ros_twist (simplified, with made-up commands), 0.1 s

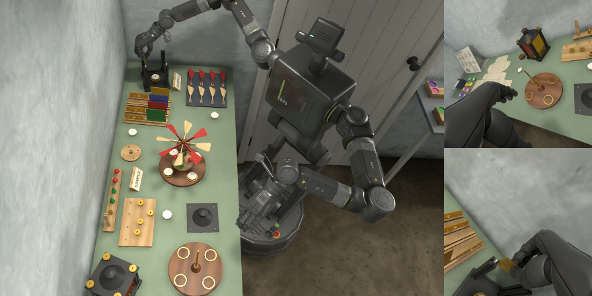R 259 -733 193, 5 -3 -100, 91 -40 6, 0, tips 15 39 124, 21 52 126, 4 52 125, -13 51 122, -27 49 110. L 484 203 287, 0 0 -100, -100 0 0, 96, tips 15 12 123, 21 -106 124, 4 -106 125, -13 -107 122, -28 -104 102. Base. Camera 1057 492 1521, -45 -37 -81, -73 67 10

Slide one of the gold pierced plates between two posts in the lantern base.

right_twist: {linear: {x: -0.001, y: 0.002, z: -0.016}, angular: {x: 0.00, y: 0.00, z: 0.00}}
right_gripper: {position: 0.000}
right_thumb: {thumb_x: 0.000, thumb_y: 0.000, thumb_z: 0.000}
right_index: {index_x: 0.000, index_y: 0.000, index_z: 0.000}
right_middle: {middle_x: 0.000, middle_y: 0.000, middle_z: 0.000}
right_ring: {ring_x: 0.000, ring_y: 0.000, ring_z: 0.000}
right_little: {little_x: 0.000, little_y: 0.000, little_z: 0.000}
left_twist: {linear: {x: 0.000, y: 0.000, z: 0.000}, angular: {x: 0.00, y: 0.00, z: 0.00}}
left_gripper: {position: 0.096}
left_thumb: {thumb_x: 0.000, thumb_y: 0.000, thumb_z: 0.000}
left_index: {index_x: 0.000, index_y: 0.000, index_z: 0.000}
left_middle: {middle_x: 0.000, middle_y: 0.000, middle_z: 0.000}
left_ring: {ring_x: 0.000, ring_y: 0.000, ring_z: 0.000}
left_little: {little_x: 0.000, little_y: 0.000, little_z: 0.000}
cmd_vel: {linear: {x: 0.000, y: 0.000}, angular: {z: 0.00}}
